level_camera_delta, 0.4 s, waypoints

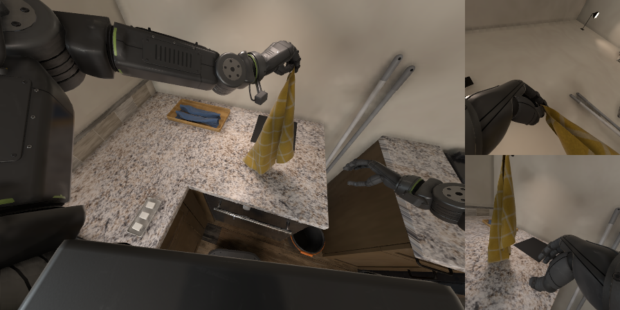R 382 451 241, -52 83 22, 1 -25 97, 35, tips 13 16 105, 18 63 105, 3 64 106, -10 64 102, -23 65 91. L 161 207 427, 66 62 42, -54 78 -30, 0, tips 11 -49 97, 18 -43 104, 2 -44 104, -10 -41 102, -23 -43 92. Base. Head 6 54. Camera 1603, 0 81 58, 100 0 0

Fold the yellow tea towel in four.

R500500500500500500499t500500500i500500500m500500500r500501500l500500500 L500500499500500500500t506486490i499514493m501508496r500500500l500500500 B496502448
